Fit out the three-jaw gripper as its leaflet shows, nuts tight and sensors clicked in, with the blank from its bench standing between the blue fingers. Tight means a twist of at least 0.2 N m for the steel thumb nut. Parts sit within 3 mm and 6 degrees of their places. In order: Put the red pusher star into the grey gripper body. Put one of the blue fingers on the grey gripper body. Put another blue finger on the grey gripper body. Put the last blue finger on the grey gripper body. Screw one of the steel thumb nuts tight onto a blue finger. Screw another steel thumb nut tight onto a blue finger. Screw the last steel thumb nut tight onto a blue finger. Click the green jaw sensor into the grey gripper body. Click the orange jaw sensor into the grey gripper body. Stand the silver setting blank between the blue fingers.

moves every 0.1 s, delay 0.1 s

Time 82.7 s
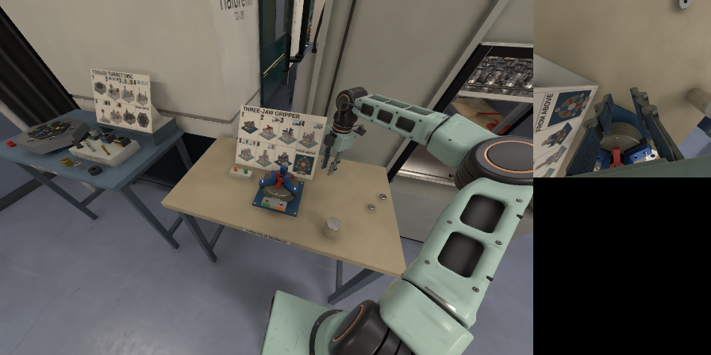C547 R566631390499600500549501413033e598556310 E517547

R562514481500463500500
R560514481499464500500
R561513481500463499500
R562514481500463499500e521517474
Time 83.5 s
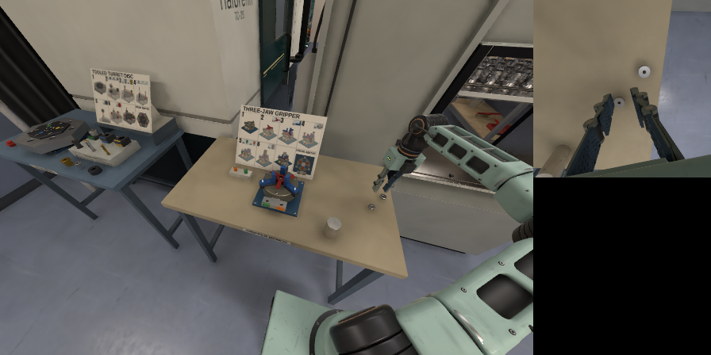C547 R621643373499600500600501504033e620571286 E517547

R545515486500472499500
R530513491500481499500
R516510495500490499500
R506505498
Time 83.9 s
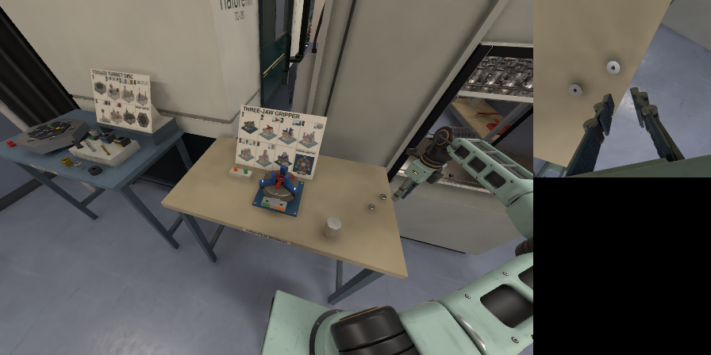C547 R638649368499600500592501539033e624577281 E517547

hold
hold
hold
R495502505500500500511
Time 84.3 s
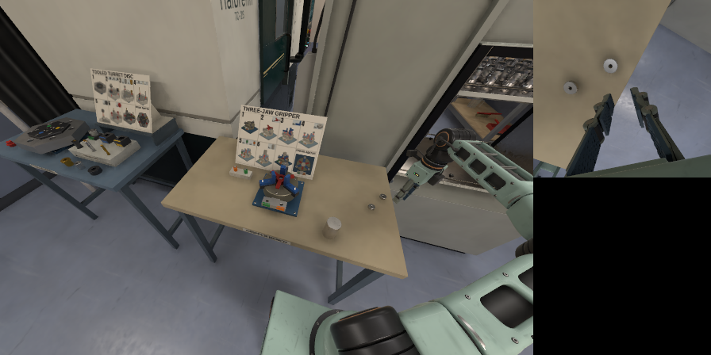C547 R639650368500600500591500541033e624577281 E517547

R490505510
R486510518
R485513524500500499500
R488517522
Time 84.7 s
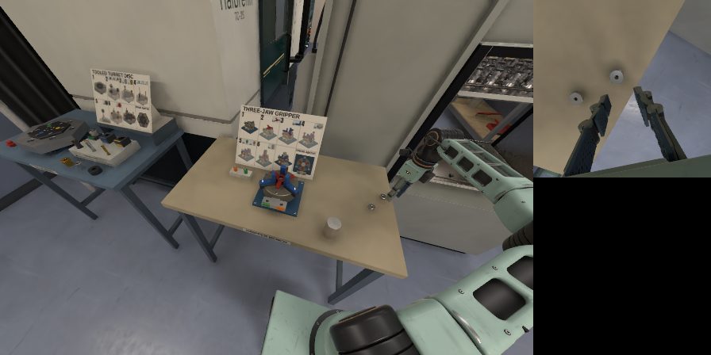C547 R634653374500600500591500541044e623579285 E517547

R492519516
R497516507501500500500
R499512502
R501506500
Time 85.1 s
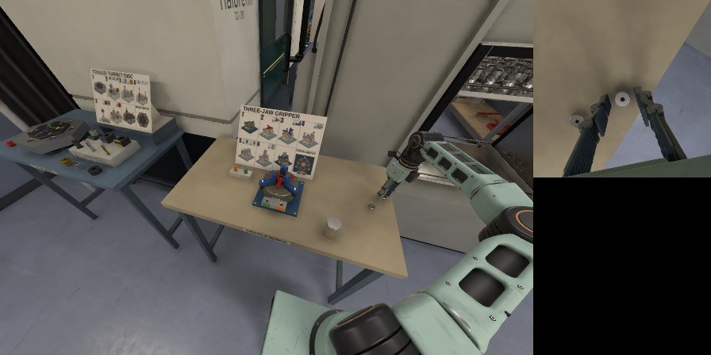C547 R631660379500600500591500541044e620582292 E517547

hold
hold
hold
R500500500500500500460
R500500500500500500460
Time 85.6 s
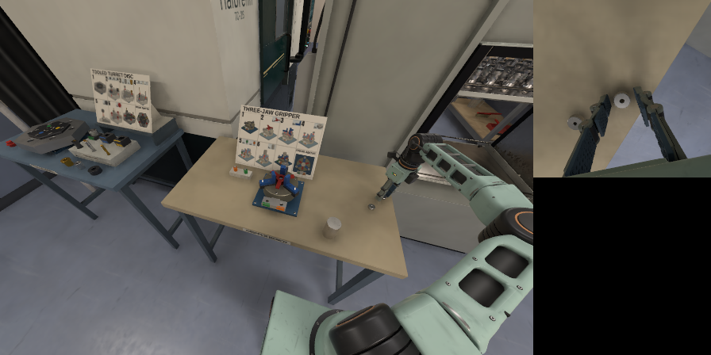C547 R631661379500600500591500541044e620583292 E517547

R500500500500500500460
R500500500500500500465
hold
hold
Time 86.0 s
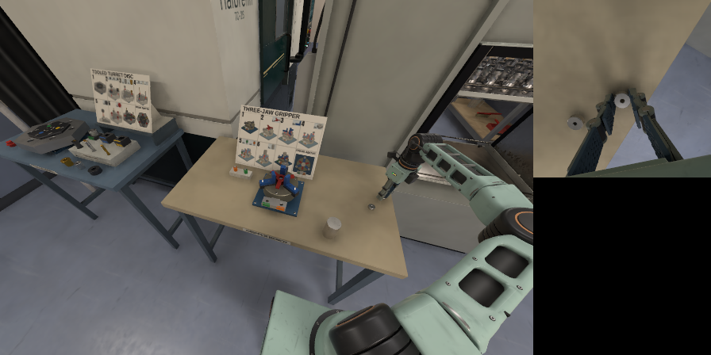C547 R631661379500600500591500541026e620583292 E517547

R500496500
R500491500e500498500
R499481500500499500500e500495498
R497472499500498500500
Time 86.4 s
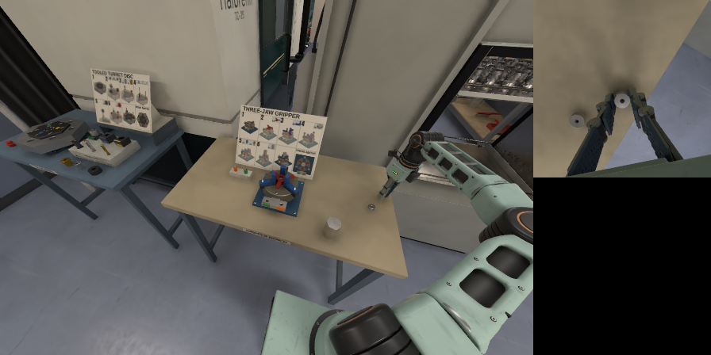C547 R631659379500600500591500541025e620583292 E517547

R489466498500493500500
R477466496500485500500
R463469493499476500500
R452474491499468500500
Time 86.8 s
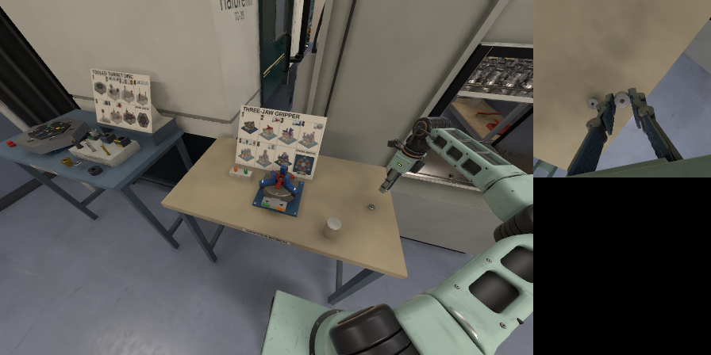C547 R626646378501600501585499552025e620576290 E517547

R444477490499462501500e499488495
R441477489499460501500e498492498
R442477490499461501500e496491502
R441477489499461501500e494491507
